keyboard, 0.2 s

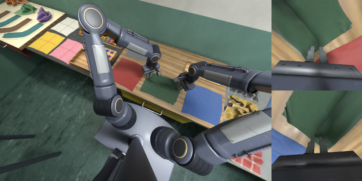R 316 607 287, 0 100 0, -29 0 96, 14. L 100 607 391, 0 100 -1, -93 0 -36, 14. Base. Head 30 66. Camera 1464, 0 92 40, 100 0 0

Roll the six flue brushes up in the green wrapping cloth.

-
